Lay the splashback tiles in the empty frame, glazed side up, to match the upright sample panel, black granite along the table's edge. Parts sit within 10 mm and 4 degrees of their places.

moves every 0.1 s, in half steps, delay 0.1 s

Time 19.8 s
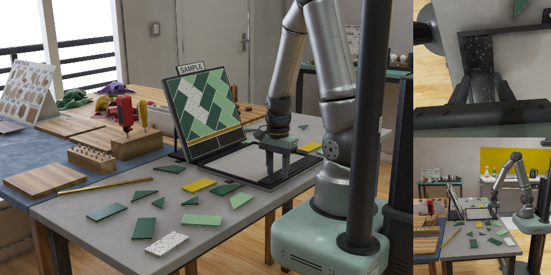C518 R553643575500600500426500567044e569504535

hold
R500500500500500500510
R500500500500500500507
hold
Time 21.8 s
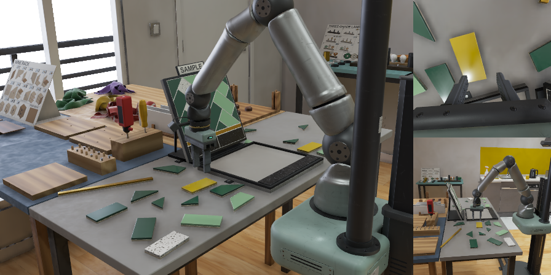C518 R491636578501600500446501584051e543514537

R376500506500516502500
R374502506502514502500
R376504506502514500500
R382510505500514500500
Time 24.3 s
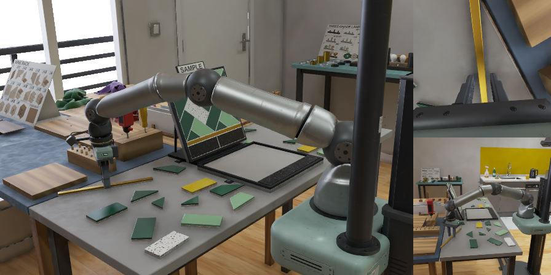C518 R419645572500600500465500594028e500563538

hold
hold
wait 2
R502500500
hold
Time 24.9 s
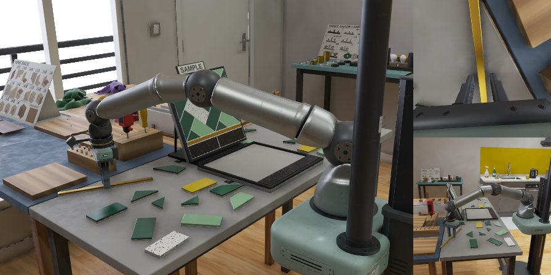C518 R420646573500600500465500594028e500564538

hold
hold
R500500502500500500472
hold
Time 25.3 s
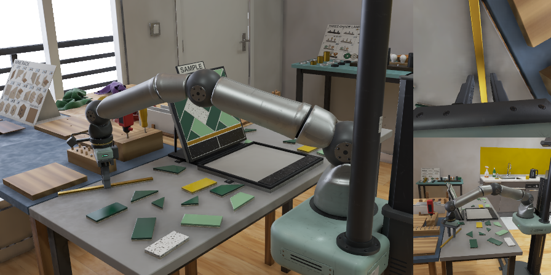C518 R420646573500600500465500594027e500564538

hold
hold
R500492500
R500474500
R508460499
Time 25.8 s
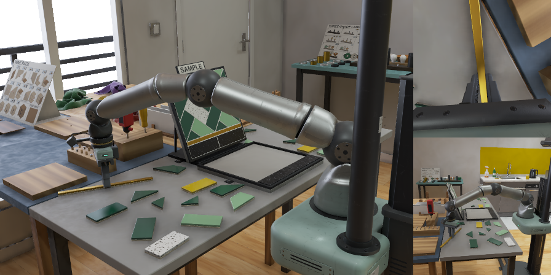C518 R420646573500600500465500594013e500564538

R522458501500498500500
R540466506500494500500
R561478511500494500500
R579488512500494500500
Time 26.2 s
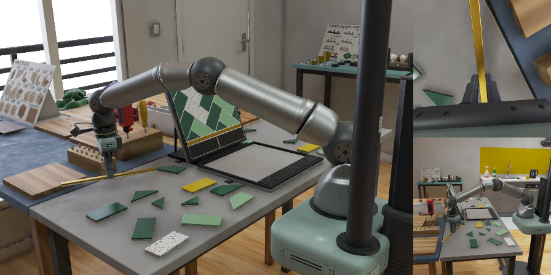C518 R424637573500600500464500593013e504554538

R589494513500492500500e547424495
R595498516500490498500
R597498514500490498500
R595498514500490500500
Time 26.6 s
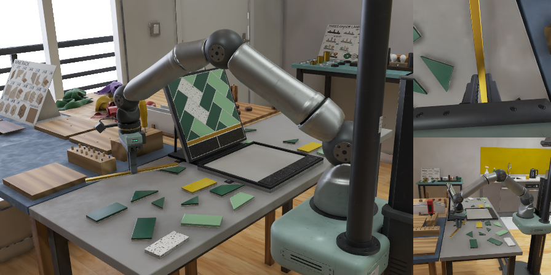C518 R443636576500600500458500591013e515537537

R595498514498490500500
R595500514498490498500
R595500514500492498500
R595498514500492500500
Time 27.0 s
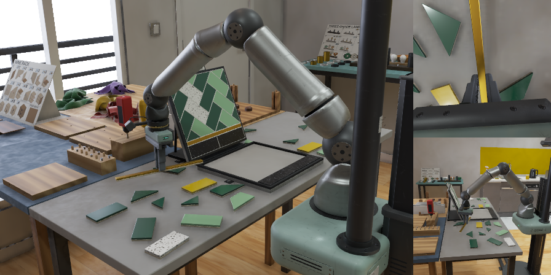C518 R465636580500600500451500587013e527525538

R597498516500490500500
R597500516500490498500
R595500514500490498500
R595498514500490500500
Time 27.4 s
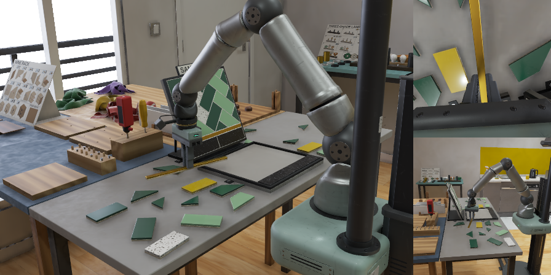C518 R486636583500600500445500583013e539517539

R595498514500492500500
R595500514500492498500
R595500516500490498500
R597500516498490500500
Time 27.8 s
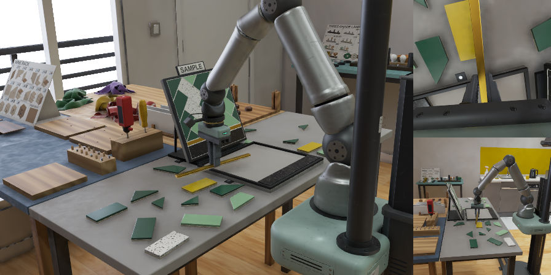C518 R507636586500600501439500579013e550512540

R597500514498492500500
R595500514500492500500
R595498514500490500500
R595498516500490498500
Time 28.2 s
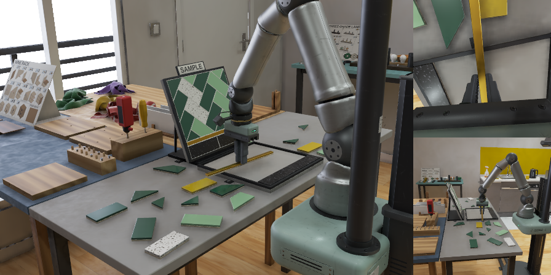C518 R526636589500600500434500575013e560508540

R595500514500490498500e531492494
R589502513500492500500
R581504512500494500500
R563508511500494500500
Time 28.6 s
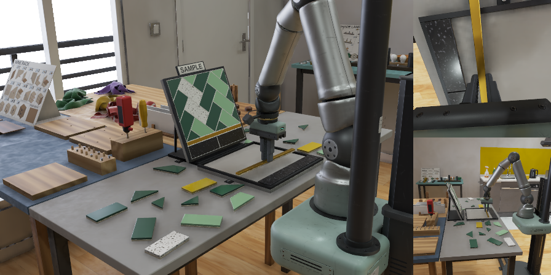C518 R547636592500600500428500570013e568506540

R544510506
R526508504500498498500
R510504501
hold
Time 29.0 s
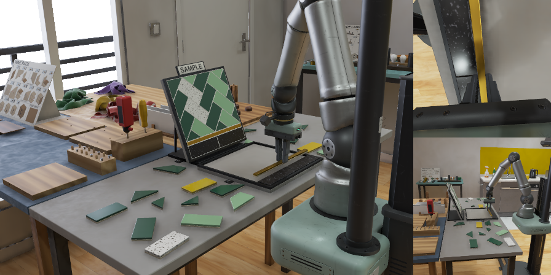C518 R560638594500600500426500567013e572506541

hold
R498504500500500502500
R496510497497500504500
R498512498
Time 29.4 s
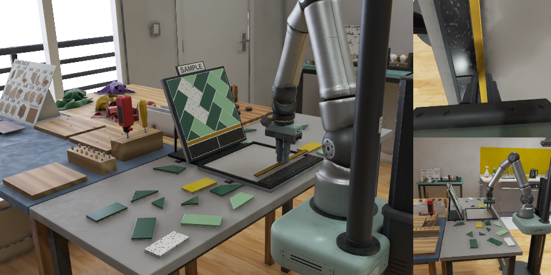C518 R560639594499600500426500567013e572507542

R500512500498500502500
R502506502
R501502504
R502504502502500498500
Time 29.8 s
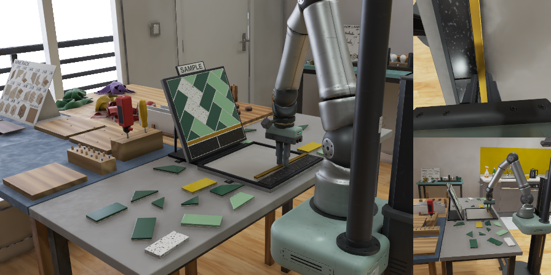C518 R560641594498600498426500567013e572508545

R502508500505500497500
hold
R502502498
hold
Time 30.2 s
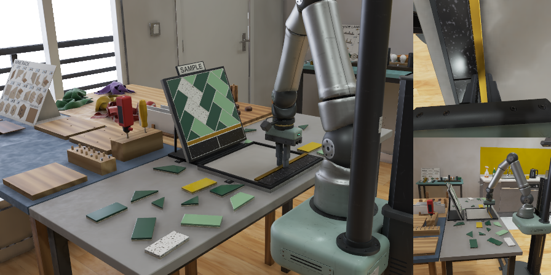C518 R560642594500600500426500567013e571508545

hold
R500500500
hold
R500500500500500500536
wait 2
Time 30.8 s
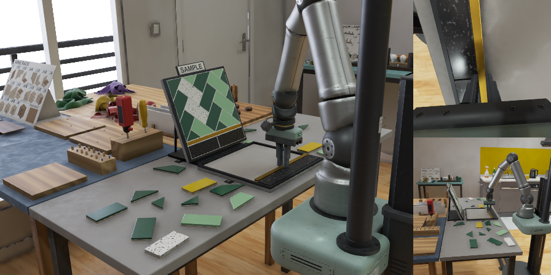C518 R560642594500600500426500567028e571508545

hold
R500498500
R500484500
R496472497
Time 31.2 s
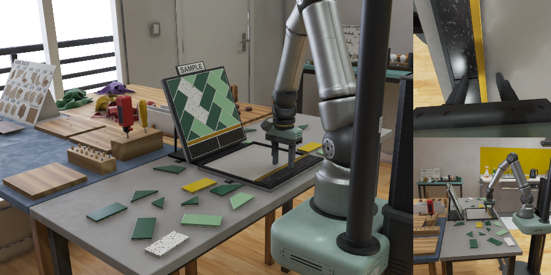C518 R560641594500600500426500567049e571508545

R484474487
R467482475
R446490458
R426496442
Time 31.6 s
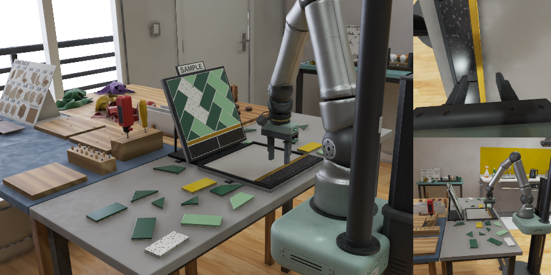C518 R556637591500600500426500567049e572506539

R409500432
R402500425
R398500422
R398500422
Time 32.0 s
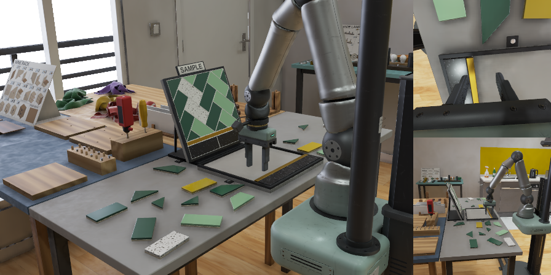C518 R534636575500600500426500567049e567504532

R398500422
R398502422
R398502422
R398504424
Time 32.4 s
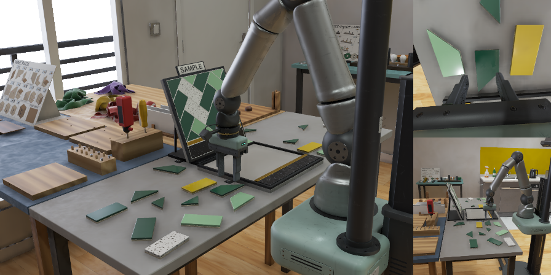C518 R512636557500600500426500567049e559505527

R407514430
R422522440e442520485
R444520457
R464516472
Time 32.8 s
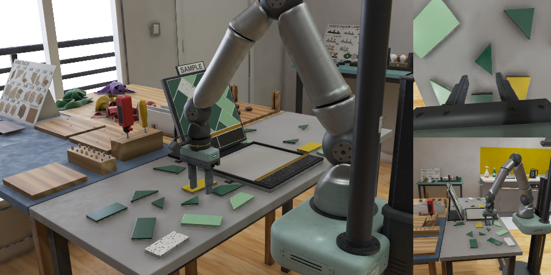C518 R493640543500600500426500567049e546509524

R482520487
R495524495
R500522500
R502516502
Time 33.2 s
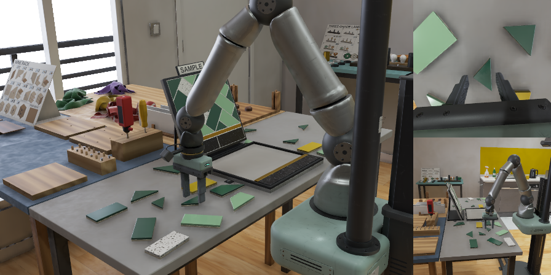C518 R489644540500600500426500567049e540512524

R500508502
R500502500
hold
hold
R500500500500500500460
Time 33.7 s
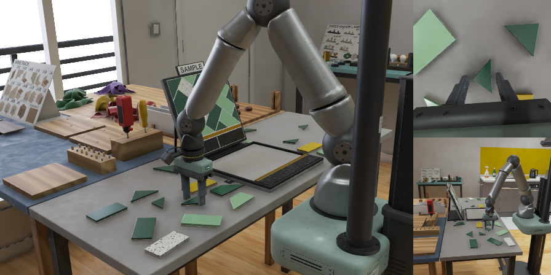C518 R489646540500600500426500567049e539513525

R500500500500500500460
R500500500500500500460
R500500500500500500490
R500498500500500500490
R500482500500500500490
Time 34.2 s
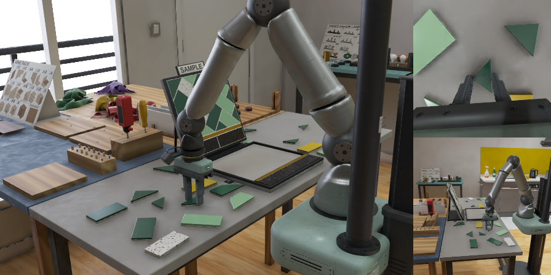C518 R489646540500600500426500567034e539513525

R502466502500502500500
R511460508500512500500
R520462517500526498500
R534472531500544498500
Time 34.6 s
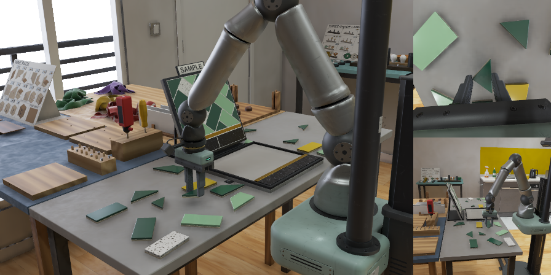C518 R491639542500600500430500572034e544510523

R546486543500558500500
R555494551500568500500
R561498555500576500500
R562500558500580500500
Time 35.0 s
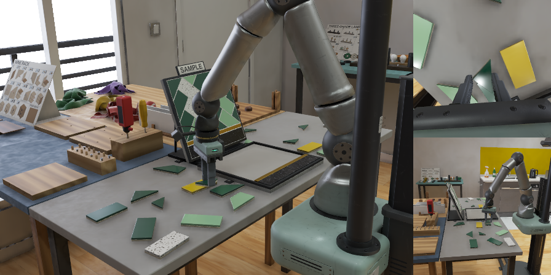C518 R502636551500600500470500595034e550507523

R562500558500580500500
R562500558500580498500
R563500556500578498500
R562500558500578500500
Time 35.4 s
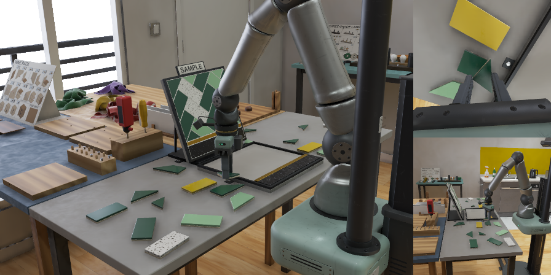C518 R516636564500600500531500595034e554506524

R564500558500580500500
R562500558500580500500
R563500556500578498500
R562500558500578498500
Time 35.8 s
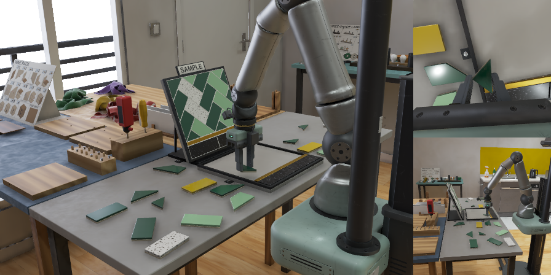C518 R529636577500600500580500559034e557506528

R562500558502580500500e491508517
R562500558502580500500
R560500557500578500500
R562500558500578500500
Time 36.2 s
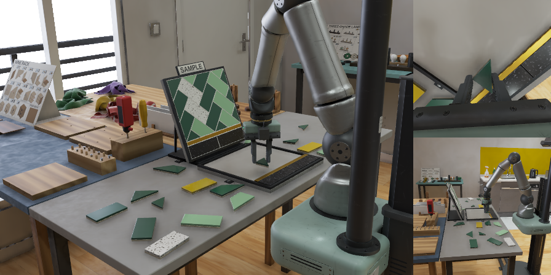C518 R543636590500600500600500502034e555507532

R563500556500578498500
R557504551500570498500
R546508545500560500500
R534510531500544500500
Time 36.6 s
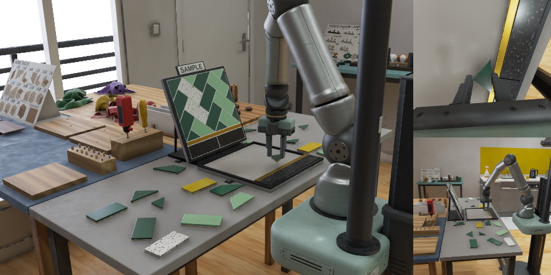C518 R556636601500600500585500448034e553511539

R523510520502528500500
R512506512502514500500
R503502505
hold
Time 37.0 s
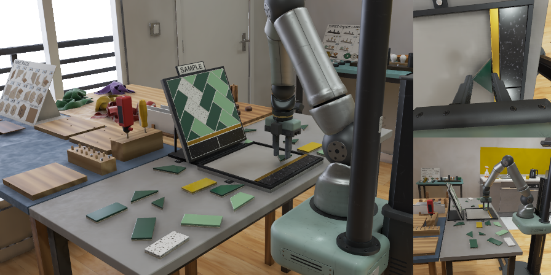C518 R561638605500600500574500433034e551513544

hold
R498508498
R498516498
R500518500
R502516500
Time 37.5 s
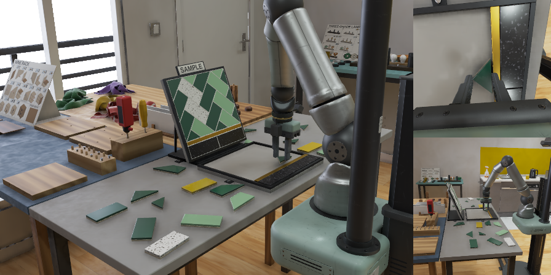C518 R560640605500600500574500433034e550514545

R502510498
R505502497
R505500497
R502500498
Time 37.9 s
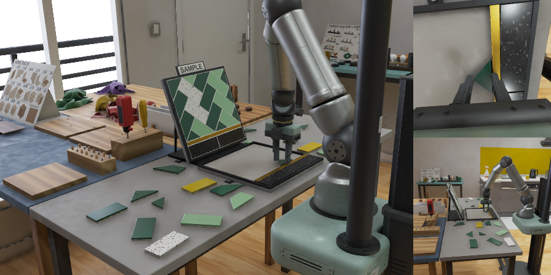C518 R561642605500600500574500433034e550515547

hold
hold
R500500500500500500531
hold
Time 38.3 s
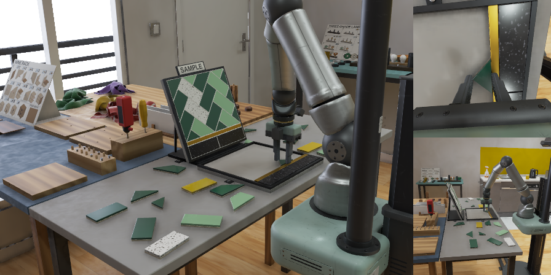C518 R561642605500600500574500433036e550515547

hold
hold
R500492500
R500476500
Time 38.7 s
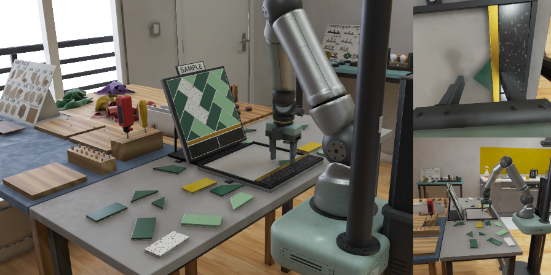C518 R561642605500600500574500433065e550515547

R507470505
R522476517
R543486537500502498500
R564494556
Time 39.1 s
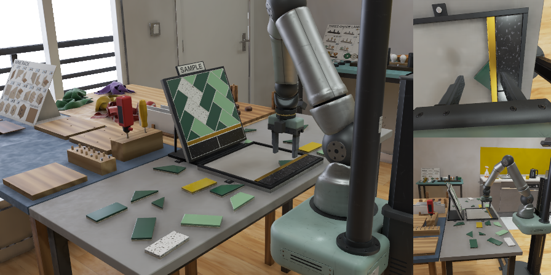C518 R565636607500600500574500433065e552513544

R581500569500502500500
R594502579
R599500583500502500500e527540575
R601500584e531544575
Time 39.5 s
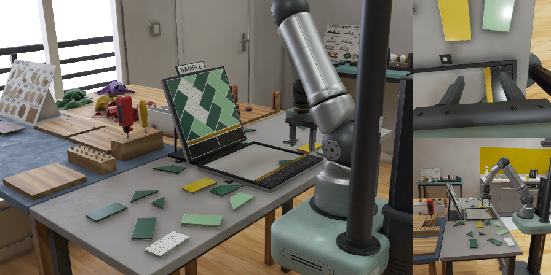C518 R583636623500600500573500432065e557518557

R601500584500502500500
R601500584
R601502584502502500500
R599500583502502500500
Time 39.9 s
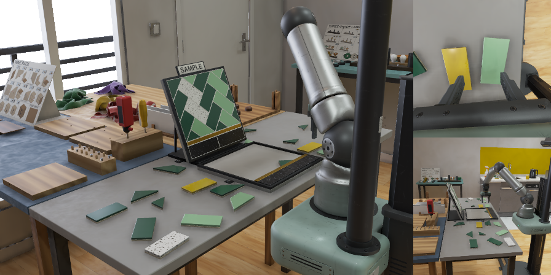C518 R605636642500600499572500431065e566528573

R601500584
R599502583500502498500
R594504579
R585510571502502500500
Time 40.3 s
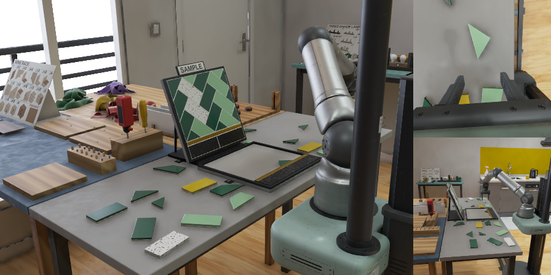C518 R627636660500600499571499430065e581543587

R567514554
R545516539
R523510524
R511506510
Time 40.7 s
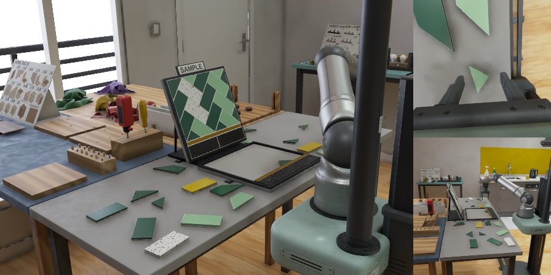C518 R640639671500600499571500429065e595558595

hold
hold
hold
B500495500
B499484500
